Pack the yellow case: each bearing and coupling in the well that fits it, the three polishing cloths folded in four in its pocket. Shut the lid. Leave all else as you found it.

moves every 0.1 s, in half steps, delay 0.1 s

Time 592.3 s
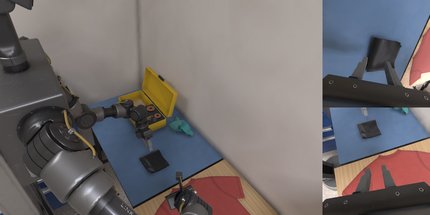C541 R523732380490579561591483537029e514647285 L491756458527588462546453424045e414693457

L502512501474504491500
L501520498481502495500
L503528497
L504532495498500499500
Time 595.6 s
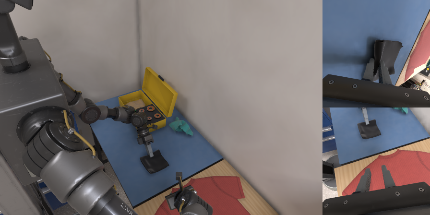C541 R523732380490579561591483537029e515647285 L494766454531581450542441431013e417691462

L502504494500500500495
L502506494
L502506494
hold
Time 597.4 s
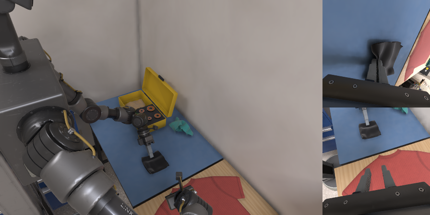C541 R523732380490579561591483537029e514647285 L495767453531580449542441431002e418690462

L495476511
L492472512502500501500
L495468511
L497468510503500503500
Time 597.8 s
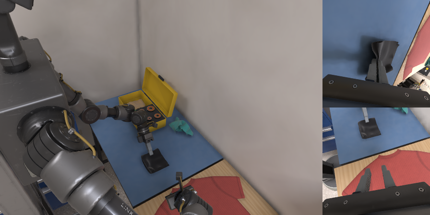C541 R523732380490579561591483537029e514647285 L494762455531581450542441431002e417691462

L498468508505500504500
L498470506505500504500
L499474504505502504500
L499478504503502503500
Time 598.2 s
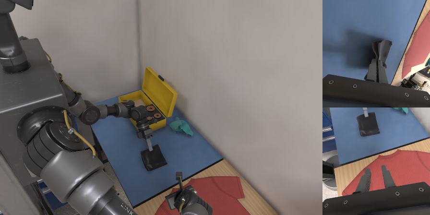C541 R523732380490579561591483537029e514647285 L494755457529583453543445429002e417691460

L501482504503500503500
L499486504
hold
hold
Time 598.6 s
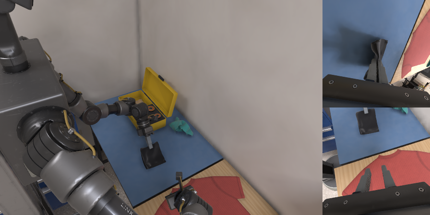C541 R523732380490579561591483537029e515647285 L493752457528585455544447428002e419691459

hold
hold
L499490504499492498500
L498482508497482495500
L497476510493474494500
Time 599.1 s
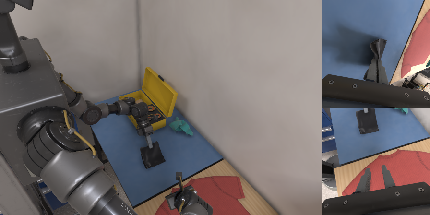C541 R523732380490579561591483537029e514647285 L493751458529584455545446429002e418691459

L497474510491470493500
L497470512491470493500
L495472511493470494500e472514480
L496472515493468494500e465516490
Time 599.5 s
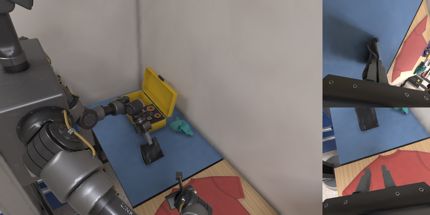C541 R523732380490579561591483537029e514647285 L493745460543580458556440443002e413694452

L495472517493468494500e461516491
L494468523494468492500e463514492
L493464527496468493500e464512494
L489460532497468495500e465512499
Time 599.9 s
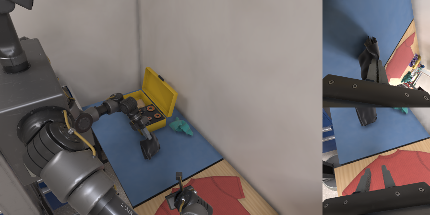C541 R523732380490579561591483537029e515647285 L492739464555577467565436459002e405697450

L488460536499468498500e468510504
L489460539499468498500e467508506
L489460539499468496500e467508507
L489460540499468496500e466508509
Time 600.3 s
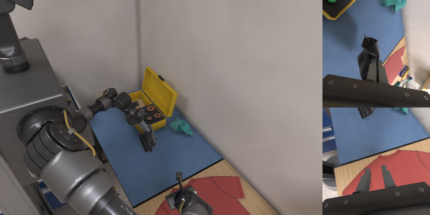C541 R523732380490579561591483537029e514647285 L490731470562575478571434473002e401698451

L487464540499468498500e466508511
L488468544499468498500e465506515
L487474548499470498500e465506521
L485478556499474498500e468504533
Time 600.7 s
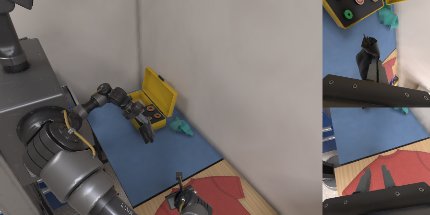C541 R523732379490579561591483537029e514647285 L487724479567574492573433490002e394700453

L485482562501478498500e481500532
L484486566501480498500e488498528
L483492568500480500500e492498521
L484496566500480500500
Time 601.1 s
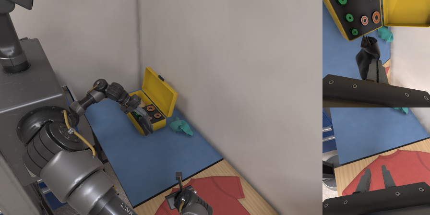C541 R523732380490579561591483537029e514647285 L484720493568573504573431504002e389700461

L483498568500482500500
L483496568500482500500
L483496568500480500500
L483498568500480500500
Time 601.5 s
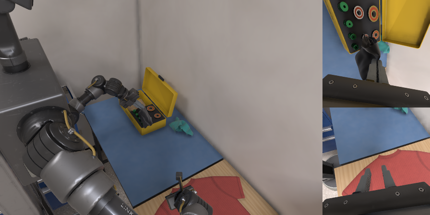C541 R523732379490579561591483537029e514647285 L481719505568573512572431512002e388699464

L483498568500482500500
L483496568502482501500
L481498567502484501500
L482502566499486502500
